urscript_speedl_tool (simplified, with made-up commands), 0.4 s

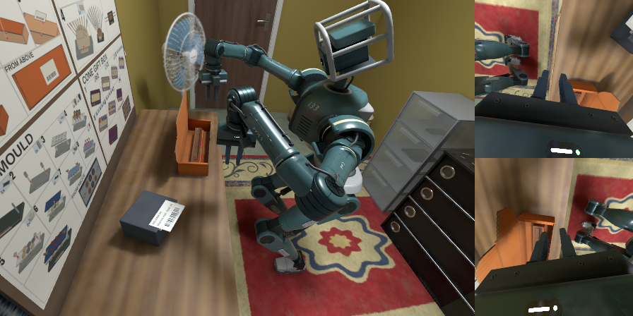R -61 471 957, -1 100 -2, 91 1 41, 24. L 39 472 553, -1 100 1, -100 -1 -1, 22. Base. Camera 634, 7 64 77, 99 -11 0

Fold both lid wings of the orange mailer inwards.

right: speedl(in_tool([0.000, 0.000, 0.000, 0.00, 0.00, 0.00]), a=5)
right: rq_move(200)
left: speedl(in_tool([0.000, 0.000, 0.000, 0.00, 0.00, 0.00]), a=5)
left: rq_move(204)
set_base([-0.013, -0.008, 0.115])
